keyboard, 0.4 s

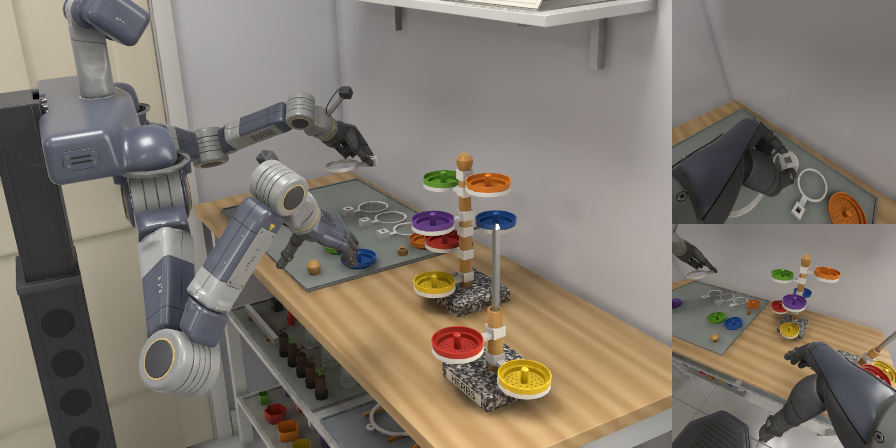R -79 559 1243, -30 87 39, 88 9 47, 96, tips 15 -12 123, 21 106 124, 4 106 125, -13 107 122, -28 104 102. L 45 570 1832, 61 79 -9, -14 0 -99, 9, tips 15 -30 124, 15 -64 125, 7 -45 63, -10 -43 56, -22 -42 51. Base. Camera 1631, -3 37 93, 100 7 0

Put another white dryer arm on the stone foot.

L> d8 r46 s85 e12 x9
